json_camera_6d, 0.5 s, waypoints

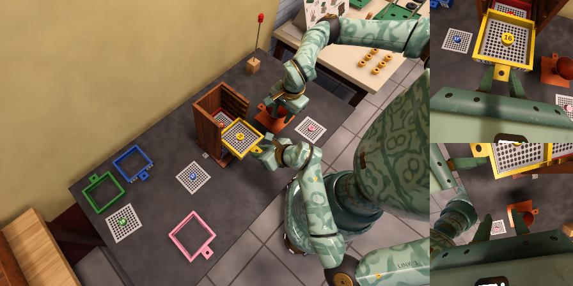R 231 -97 788, 2 46 89, -69 -63 35, 42. L 153 30 801, -45 -5 89, 72 -61 33, 31. Base. Camera 895, -1 -47 -88
{"right": {"position": [0.231, -0.097, 0.788], "rotation": [-0.722, 0.620, -0.309, -0.692, -0.633, 0.347], "gripper": 0.042}, "left": {"position": [0.153, 0.030, 0.801], "rotation": [-0.531, -0.788, -0.311, 0.719, -0.613, 0.326], "gripper": 0.031}, "base": [0.000, 0.000, 0.000]}

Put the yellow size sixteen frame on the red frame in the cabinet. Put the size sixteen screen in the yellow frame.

{"right": {"position": [0.231, -0.096, 0.788], "rotation": [-0.721, 0.621, -0.307, -0.692, -0.632, 0.348], "gripper": 0.042}, "left": {"position": [0.096, -0.020, 0.829], "rotation": [-0.531, -0.787, -0.313, 0.719, -0.614, 0.325], "gripper": 0.016}, "base": [0.000, 0.000, -0.001]}
